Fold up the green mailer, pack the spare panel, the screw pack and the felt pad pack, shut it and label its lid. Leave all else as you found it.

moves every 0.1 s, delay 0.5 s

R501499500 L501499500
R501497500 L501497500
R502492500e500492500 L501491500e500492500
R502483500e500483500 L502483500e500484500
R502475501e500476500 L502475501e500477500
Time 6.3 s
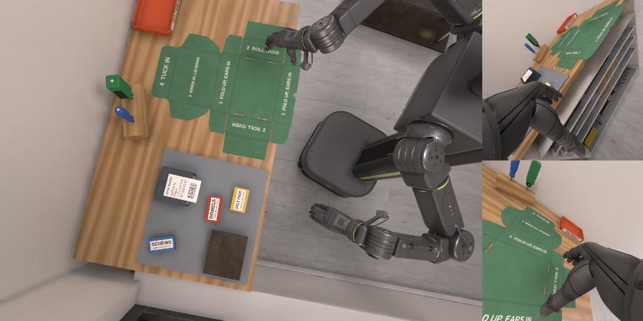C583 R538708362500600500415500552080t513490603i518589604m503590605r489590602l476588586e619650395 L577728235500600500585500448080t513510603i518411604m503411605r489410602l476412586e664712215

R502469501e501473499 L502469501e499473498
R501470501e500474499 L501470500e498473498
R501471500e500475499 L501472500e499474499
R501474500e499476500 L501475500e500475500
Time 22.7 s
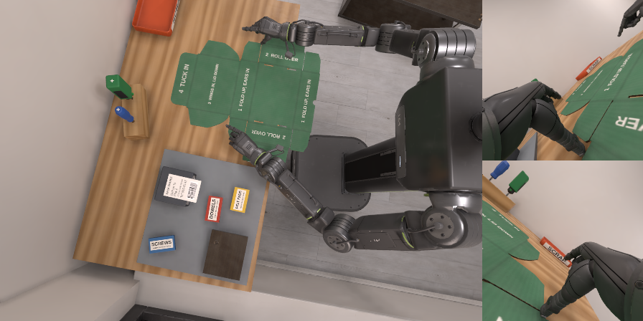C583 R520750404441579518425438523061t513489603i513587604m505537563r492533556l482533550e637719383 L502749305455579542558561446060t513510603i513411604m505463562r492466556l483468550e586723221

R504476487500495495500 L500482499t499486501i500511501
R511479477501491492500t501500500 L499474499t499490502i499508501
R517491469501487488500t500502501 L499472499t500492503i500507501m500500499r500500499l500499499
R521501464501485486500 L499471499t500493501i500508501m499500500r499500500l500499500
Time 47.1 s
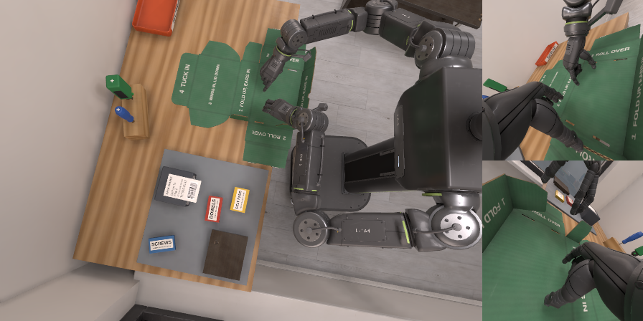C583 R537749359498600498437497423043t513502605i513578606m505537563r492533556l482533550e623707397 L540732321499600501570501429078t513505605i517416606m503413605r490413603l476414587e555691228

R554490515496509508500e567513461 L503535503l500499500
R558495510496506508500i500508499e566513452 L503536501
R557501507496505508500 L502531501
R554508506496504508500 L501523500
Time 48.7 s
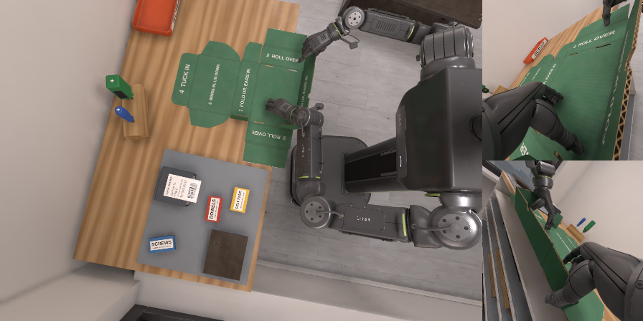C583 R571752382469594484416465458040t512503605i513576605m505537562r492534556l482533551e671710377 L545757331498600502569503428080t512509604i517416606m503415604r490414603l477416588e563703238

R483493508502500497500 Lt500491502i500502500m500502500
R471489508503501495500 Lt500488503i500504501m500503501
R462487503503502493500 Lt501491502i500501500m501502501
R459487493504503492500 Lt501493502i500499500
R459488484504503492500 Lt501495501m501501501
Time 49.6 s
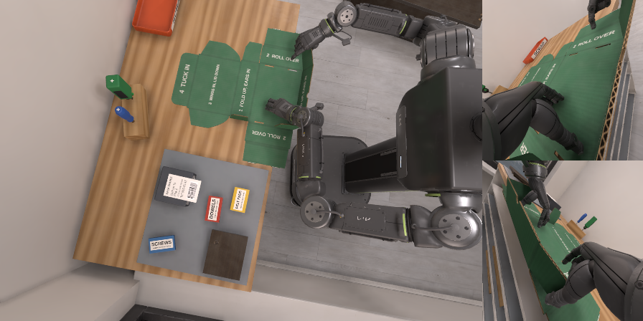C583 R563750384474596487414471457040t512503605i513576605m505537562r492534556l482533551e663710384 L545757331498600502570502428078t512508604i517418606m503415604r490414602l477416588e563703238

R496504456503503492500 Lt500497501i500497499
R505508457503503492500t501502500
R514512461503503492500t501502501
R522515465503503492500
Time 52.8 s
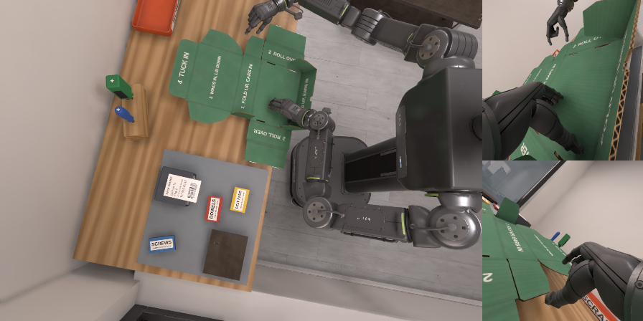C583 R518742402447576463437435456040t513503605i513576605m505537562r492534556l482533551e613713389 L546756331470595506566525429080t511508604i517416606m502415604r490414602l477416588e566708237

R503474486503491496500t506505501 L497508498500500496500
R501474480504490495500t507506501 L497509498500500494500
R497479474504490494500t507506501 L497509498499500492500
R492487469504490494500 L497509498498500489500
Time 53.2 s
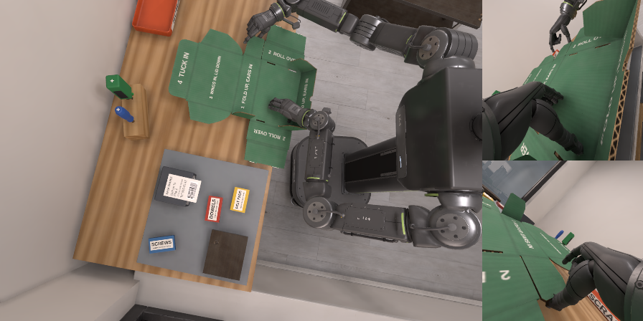C583 R518746396447577463437436456044t509500604i513576605m505537562r492534556l482533551e614715386 L546756331471595506566525429080t511508604i517416606m502415604r490414602l477416588e566708237

R488495465504489495500 L496509498498500487500
R485503462505489495500t502502500 L496509498498501486500
R485508460505489496500 L497509498498500488500
R487512460505490496500t501501500 L498509498498500491500
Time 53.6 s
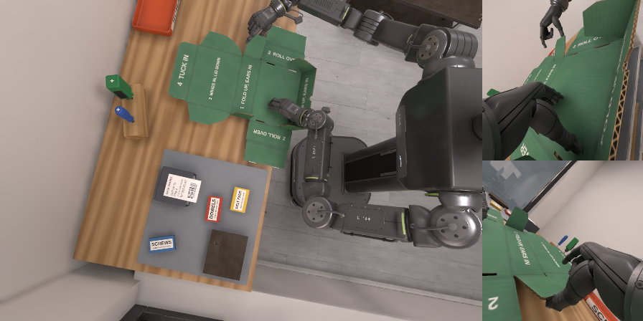C583 R519739393453580462438439450043t510501604i513576605m505537562r492534556l482533551e616713389 L546756331475597505567522429080t511509604i517416606m502415604r490414602l477416588e566707237

R491514462505490496500t500501500 L499508498499500495500
R494517465506490496500t499500500 Lt501492502i500502500m501501501
R495520470506489496500e483497494 Lt501487503i500504501m501502502
R496522475506489496500t499500499e483494497 Li500505501
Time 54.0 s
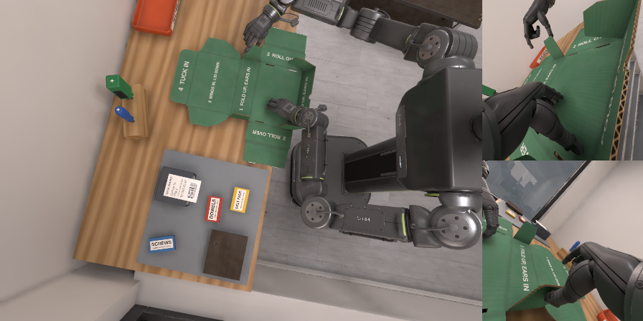C583 R516735380465585461442448437039t515504605i513576605m505537562r492534556l482533551e611711389 L545757331490599503569509428080t511509604i517415606m502415604r490414602l477416588e564704237

R498521481506490496500e483493498 Lt501490502i500503500
R499520486506490497500t499500500e484493497 Lt501493502i500501500m500501501
R500515491505492498500t499500500e487494498 Lt501494502i500499500
Lt501495501i500498500
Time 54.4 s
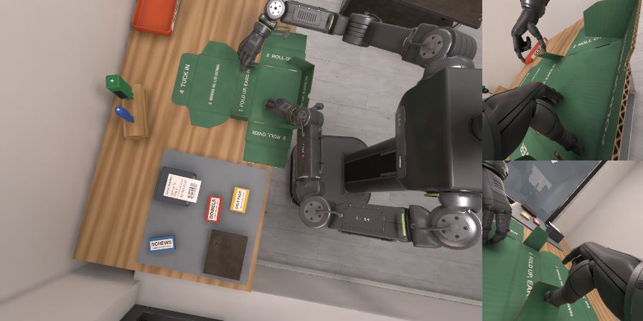C583 R512740368473589463448454428039t515504605i513576605m505537562r492534556l482533551e605712385 L545757331498600501569502428080t512509604i518416606m503415604r490414602l477416588e563703238

Rt499499500 Lt501496501m500500501
Rt499499500
Lt501497501i500498499
Rt499499500
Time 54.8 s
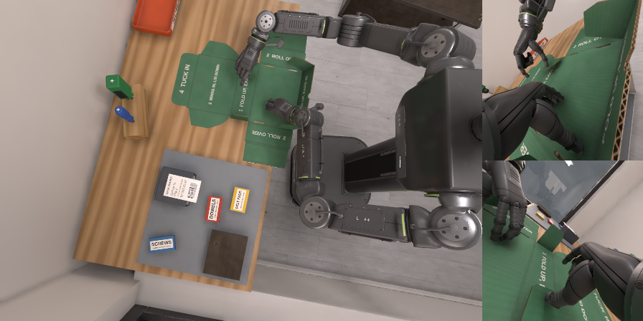C583 R512748359483593467457463417040t514504604i513576605m505537562r492534556l482533551e599710384 L545757331498600502569503428078t512508604i518418606m503415605r490414602l477416588e563703238

hold
Rt499500500
R500501499
hold
Rt500501500
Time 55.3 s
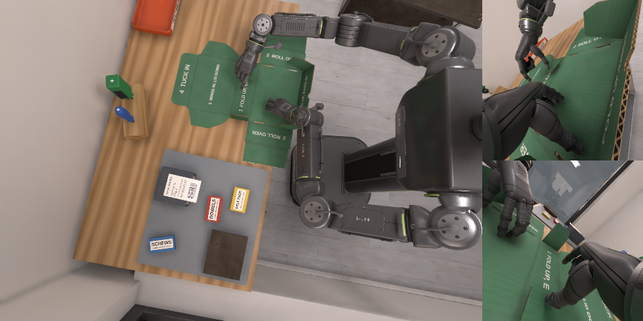C583 R512750358485594469460466415040t513503604i513576605m505537562r492534556l482533551e597709384 L545757331498600502569503428079t512508604i518417606m503415604r490414602l477416588e563703238

hold
hold
R499488509501496499500t500504500i500496500e492487508 Lt501497501
R499476519502492499500t501506500i500494500e486474516
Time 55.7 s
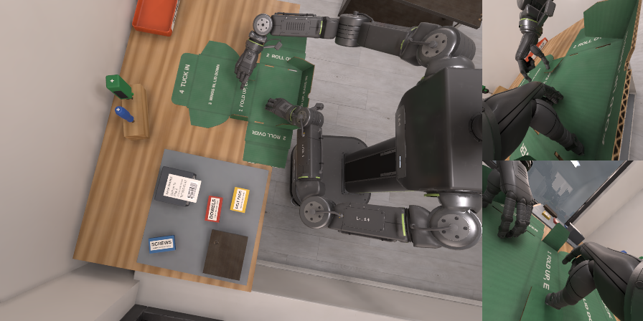C583 R512750358485594469460466415041t512503604i513576605m505537562r492534556l482533551e597709384 L545757331498600502569503428080t512509604i518415605m503415604r490414602l477416588e563703238

R502473529505488498500i500494500e484466519
R506479533508487497500t500504500i500494500e485465518
R509489536510487496500t500504500i500494500e486466515
R510496537510489497500t500504500i500495500e488465515 L501507498
R509501531510492503500t500504500i500495500e498473516 L501500497
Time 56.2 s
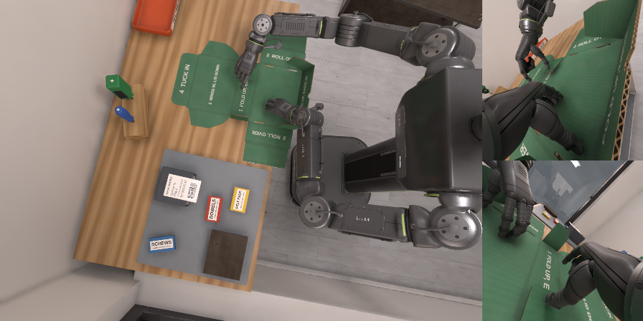C583 R512749359486594469461466414039t512504604i513575605m505537562r492534556l482533551e597708385 L545757331498600502569503428080t512509604i518415605m503415604r490414602l477416588e563703238

R507504523509496508500t500504500i500495500e509482517 L501493498499501499500
R506507516508498512500t500504500e516492515 L500491503499507500500
R505506512507498513500t500504500i500496500 L500493508500515501500
R505504507505499510500t500504500i500496500 L500496511500520502500t500501500i500499500m500499500
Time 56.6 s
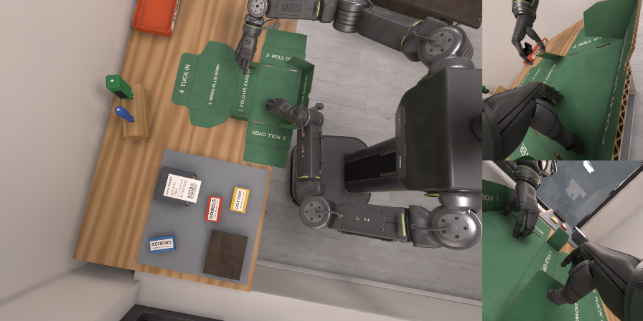C583 R513742370493597476474475407029t513510604i513567605m505537562r492534556l482533551e591696391 L545757331498600502569503428080t512509604i518415605m503416604r490414602l477416588e563703238

Rt500504500i500496500 L499499512500522502500t500501500e491484508
R501500500i500496500 L499499512500522502500e491483510
Rt500503500i500496500 L499500512500522502500e491483511
Rt500503500i500496500 L499500512500521502500
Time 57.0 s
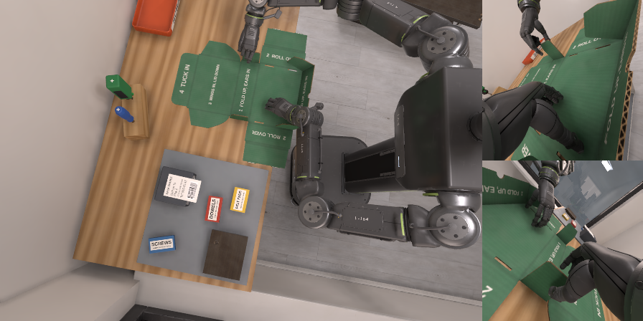C583 R515744380487598486482484403022t513514604i513562605m505537562r492534556l482533551e593689397 L545755331498600501567502426079t513507604i518415605m503415605r490414602l477416588e562702238

Rt500503500i500496500 L499500512500521502500
Rt500504500i500495500 L499499513500522502500
Ri500495500 L499500512500521502500
Rt500504500i501495500 L499504508501514502500e503500511
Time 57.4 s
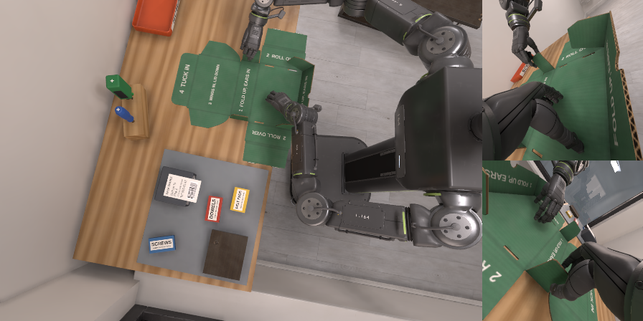C583 R516745383479597490484486402016t513519604i513557605m505537562r492534556l482533551e597688400 L544755336496600501546503411080t513507604i518414605m503414605r490414602l477416588e559697240

Rt500504500i501495500 L500509503e507511506
Ri501495500 L501513499e509517503
Rt499504500i500495500 L502514498e508515503
Rt499504500i500495499 L501515497500500500500e507512502
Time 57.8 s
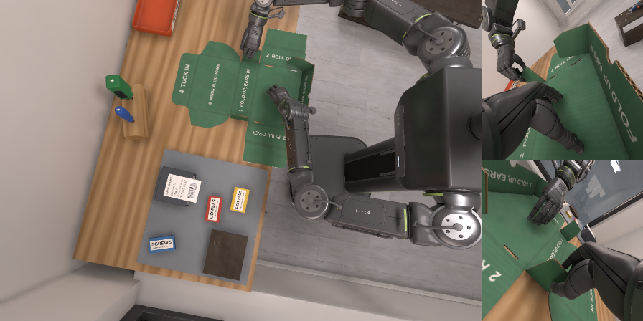C583 R516745383479597490484486402010t513522604i513553605m505537562r492534556l482533551e597688400 L544755340494600502521503402080t513507604i518414605m503414605r490414602l477416588e556691245

Rt500502500 Lt502497501
Rt501504499i501496499m500500499r500500499l500500499
Rt501509497i501493497m500500497r500500498l500500498 Lt503496501m502500501
Rt502514495i502488495r500500497l501500498 Lt503495502
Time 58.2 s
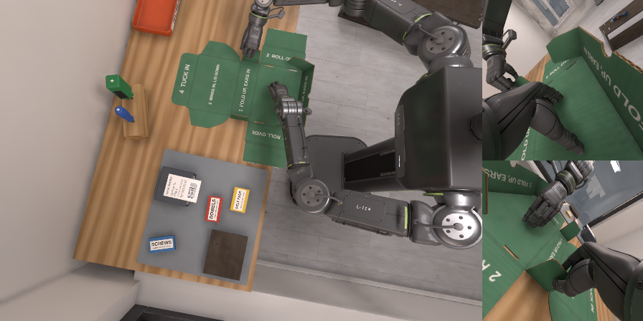C583 R516745383479597490484486402003t513526604i514547606m505537562r492534556l482533551e597688400 L543756343493600503508504400080t512509604i518414605m503414605r490414602l477416588e558692248

Rm500500497l501500498
Rt502515495i502489495m500500497r500500498l501500498 Lt503494502
Rt501514495r500500498 Lt504493502
Rm500500497r500500498l500500498
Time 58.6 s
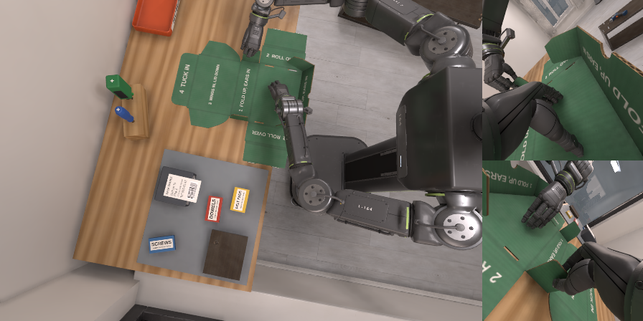C583 R516744382479597490484486402000t512527605i514542605m505537562r492534556l482533550e597688399 L544757344493600502508503400080t511510603i517414605m502414604r490414602l477416588e559693249

R499500499r500500498l500500498 Lt504493502m502500502
Rm500500498r500500498 Lt504492502
Rm500500498r500500498l500501498
Lt504491503
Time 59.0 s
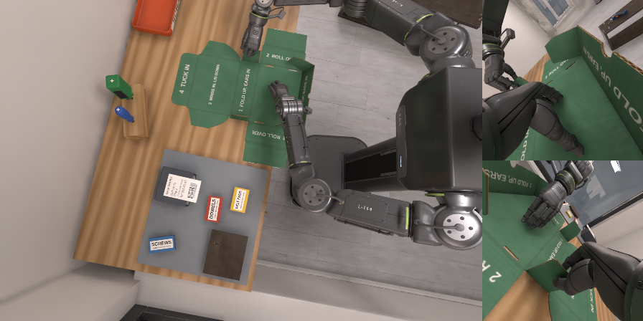C583 R516745383479597490484486402000t513529604i516540604m505537559r492534553l483533548e597688399 L543757344493600502508503400080t511510603i518414605m503414604r490414602l477416588e559693249

Rm500500498r500501498l500501498
R502498500
R508495500 Lt505490502
R514492499 Lt505490503
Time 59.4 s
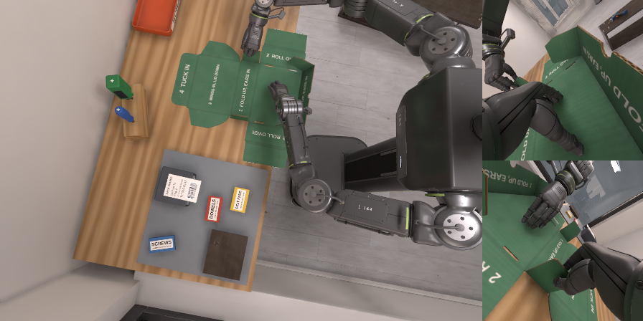C583 R516745382479597490484486402000t513530604i514540604m505537556r492534550l482533546e596689399 L543757343493600502508503400080t512509604i518414605m503414605r490414602l477416588e558693249

R518491497m500500499r500501499l500501499
R520493495499501500500 Lt504489503
R520495493498504500500
R518497492497507500500 Lm499501502
R515499492497509500500 Lt504488503
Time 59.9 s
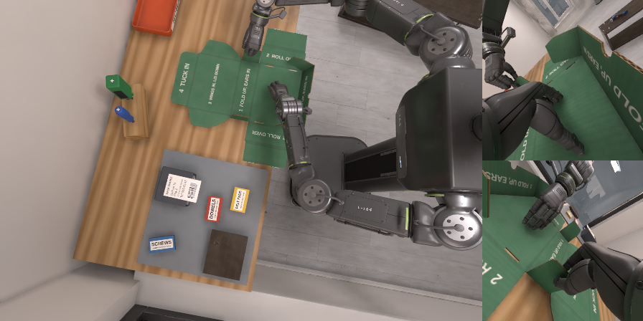C583 R517744382479597490484487402000t512530604i514540604m505537554r492535548l482534543e598688400 L543757343493600503508503400080t512509604i518414605m504414605r490414602l477416588e558693248

R512500491497510500500t505513496i502488494r499501500
R511501491497511500500 Lm498501501
R510503491497511500500 Lt504487503
R510504492496511500500t508514496i501489495
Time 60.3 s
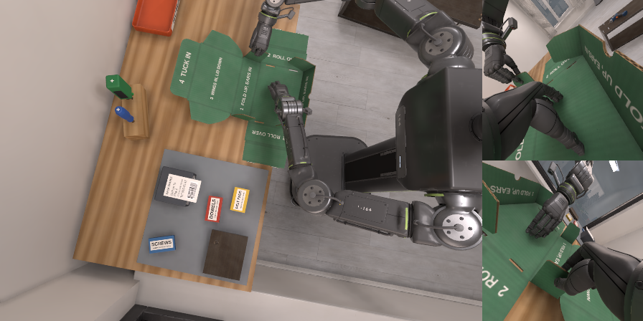C583 R524742381478597490481485403000t510530604i514540604m505537553r492535547l482535543e605686404 L543757343493600503508504400080t513509604i518414605m505414605r490414602l477416588e558694248

R509505491496511501500 Lt505487503m498502501
R509507491496511501500t511515495
R508508491497511501500i502491496 Lt505486503
R508509492497511500500 Lt506486503
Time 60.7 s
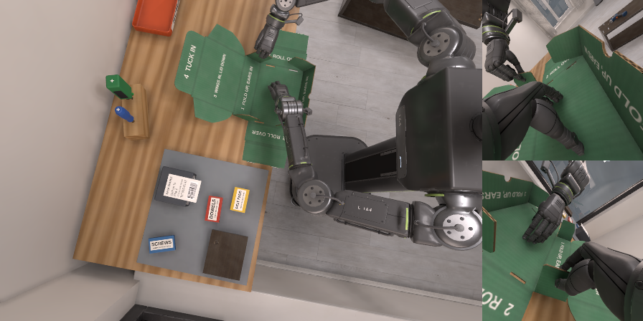C583 R528741378476596490469482407000t508529604i516539604m505538553r491536547l482535543e613683408 L544757343493600503508504400080t512508604i518414605m505414605r490414602l477416588e558694248

R507511492497512500500t512516495i501493497
R507512492496512500500 Lt506486503m498503502
R506513492496511501500t513517494i501494497m500499500
R505515493496511501500 Lt507486503
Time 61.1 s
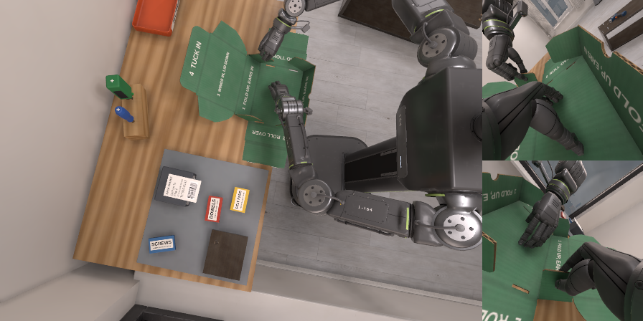C583 R530742376472596490457478412000t508528604i515538604m505538553r491536547l482535543e618681410 L544757343493600503508503400080t512508604i518414605m504414605r490414602l477416588e558693248

R504516494496511501500 Lm499504501
R503517494496512500500t507517495i502492496 Lt508486503
R502519494496512500500 Lm499505501
R500520495496512500500 Lt509487503
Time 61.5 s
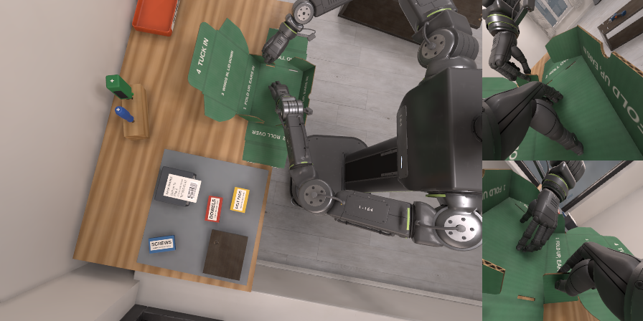C583 R533743373469595492445475420000t507527604i515537603m505539553r491536547l482535543e622678411 L544757343493600502507503400080t511508604i518414605m503413605r490414602l477416588e558693249

R498521494495511500500e490498500 Lm500507501
R498521496495510500500e486494500 Lt510488502
R496519500497508499500e487498499 Lt511489502
R494517501497504498500e491504498 Lt512490502m501507500
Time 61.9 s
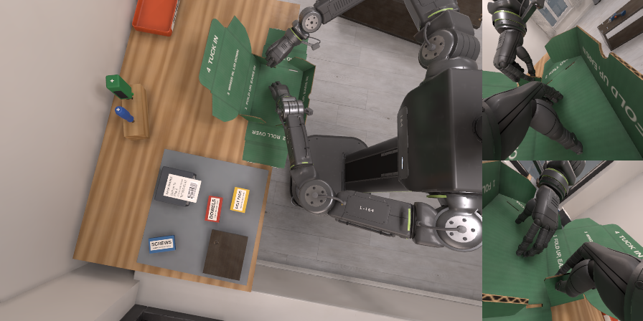C583 R535745370465594494436471429000t505526604i515536603m505540553r491536547l482535543e624676412 L544756343492600502507503400080t511506604i518414605m503412605r490414602l477416588e559693249

Ri501496498 Lm501505500
Rt513518496 Lt513492502m502505500
Rt508518495 Lt513491502
Lt513491502m501503501
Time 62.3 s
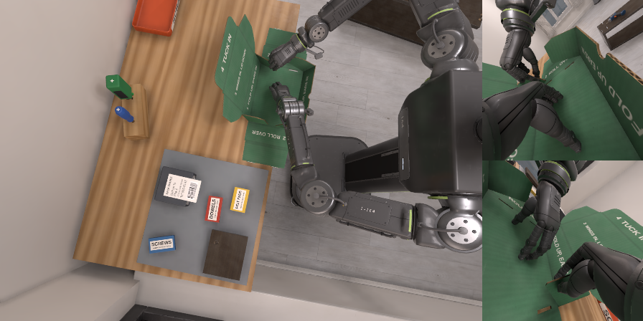C583 R537747368462592496429468437000t501526603i516534602m505539552r491536547l482535543e623672413 L544756342492600502507503400078t510504605i518414605m502413606r490414602l477416588e559694249

Lt513491502
Lm500502501
hold
Lt513492501m500501501
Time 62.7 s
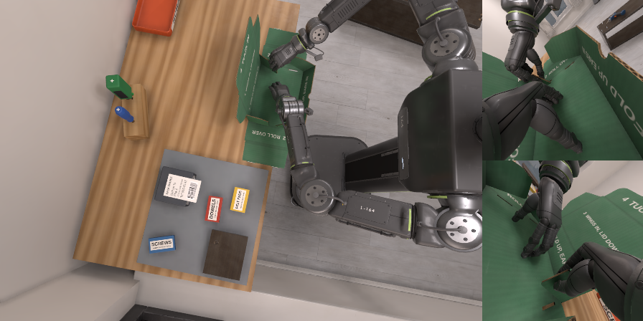C583 R537749369461592496427467440000t509525605i515535603m505539550r491536547l482535543e622671413 L544756343492600502507502400078t511506605i518414605m503417605r490414602l477416588e559693249

hold
Lm500500501
Lt514492501
Lm500499501
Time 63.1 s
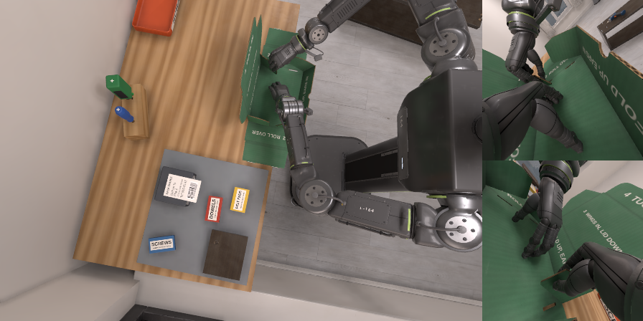C583 R537749369462592496427467440000t510525605i515536603m505539551r491536547l482535543e622672413 L544756343492600502507502400078t512506605i518414605m504417605r490414602l477416588e558693249

Lt514493502
Lm500499501
Lm499498500
Lm499498501
Lt513494501m499497500
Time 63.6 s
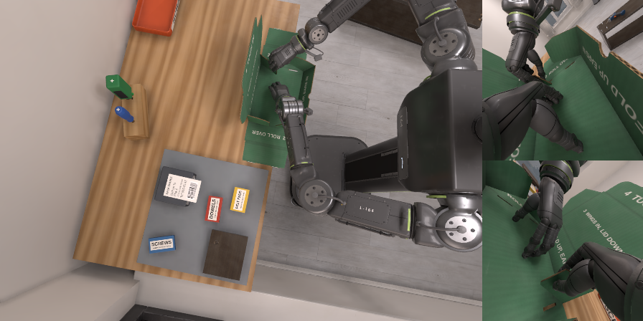C583 R537749369462592496427467440000t510525605i515536603m505539551r491536547l482535543e622672413 L544756343492600502507502400078t512506604i518414605m504416605r490414602l477416588e558693249

hold
Lt513495501
Lt514495501m499496501
hold
Lm499495500
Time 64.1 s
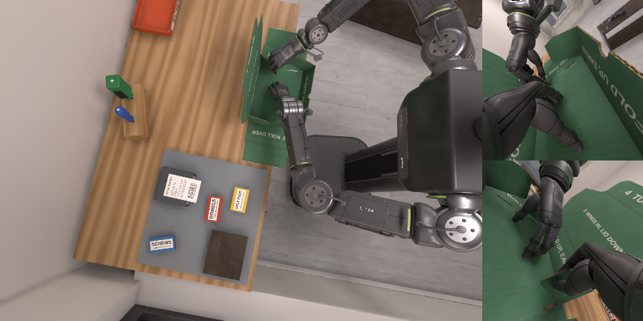C583 R537749369462592496427467440000t510525605i515536603m505539551r491536547l482535543e622672413 L544756343492600502507503400077t512505605i518414605m504416605r490414602l477416588e558693249

Lt515495500m499495500
Lt515496500m499495500
hold
hold
hold
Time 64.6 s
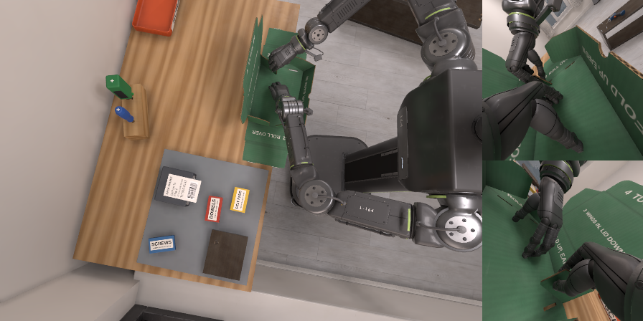C583 R537749369462592496427467440000t510525605i515536603m505539551r491536547l482535543e622672413 L544756343492600502507502400078t512506605i518414605m504416605r490414602l477416588e558693249

hold
Lt515496501
Lm500498500
Lt515496500
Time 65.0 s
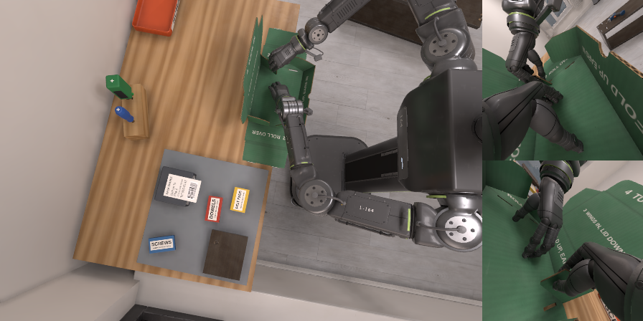C583 R537749369462592496427467440000t510525605i515536603m505539551r491536547l482535543e622672413 L544756343492600502507502400079t512506604i518414605m503414605r490414602l477416588e558693249

Lt515496500
hold
Lt515495501m500499500
Lt515494501
hold
Lm501499500
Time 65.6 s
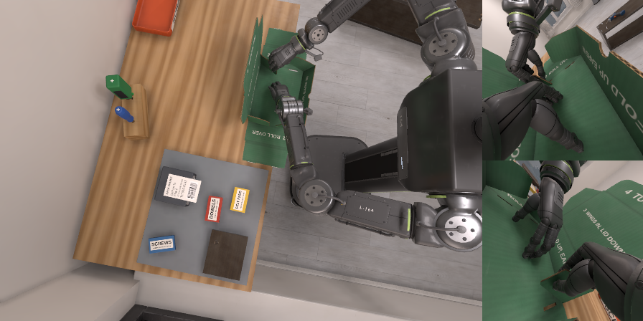C583 R537749369462592496427467440000t510525605i515536603m505539551r491536547l482535543e622672413 L544756343492600502507502400080t512506604i518414605m503413605r490414602l477416588e558693249

hold
Lm501500500
hold
Lt516495500
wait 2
Lm501501500
Lm501501501
Lt515496500
Rt504524491i502489493l500500501 Lt516496500
R493509500t506535483i505478484m500499503 Lm500502501
R494511500t508542476i507472477m500499502 L500511499
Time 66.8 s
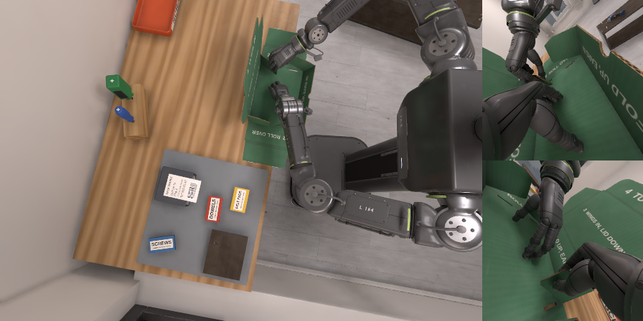C583 R537749369462592496427467440000t510525605i515536603m505539551r491536547l482535543e622672413 L544756343492600501507502400080t513507604i518414605m503413605r490414602l477416588e558693249

R494512500 L500496499t516497500e503509491
R493514500 L499482499502497499500t514497500m501503501e500506487
R494512497i507473477l501500500 L497474499505491500500m501502500e499504484
R498510495 L498474497507485501500t492502500m500500499
R499511494 L499478496508481502500t487503500
L498481497508480501500t487503500
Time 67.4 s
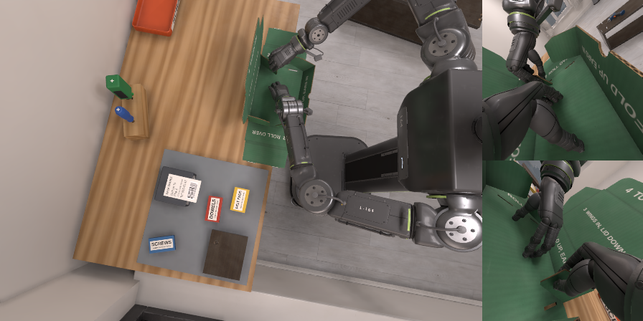C583 R537749369462592496427467440000t510525605i516535602m505539551r491536547l481535543e622672413 L544756342492600502507502400080t514507604i518414605m503413605r490414602l477416588e558693249

L497482497508480501500m500499500
R499511494498500497500 L497482497507480501500e506512491
L497482497507480502500e504508494
L496481498507480502500t499500500e505508496
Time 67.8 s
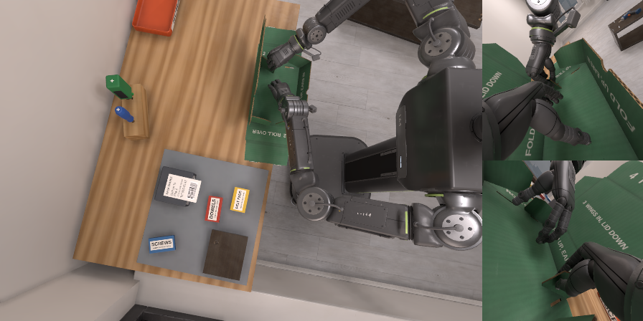C583 R536751370461592496427467440000t507527604i515535602m505539550r491537547l482535543e622674412 L543749342492600505516506401076t526504604i518414605m504416606r490414602l477416588e558695244

L496481498508481502500e507510498
L495480498509481503500e508512500
L493478499510482504500
L489476500511483506500
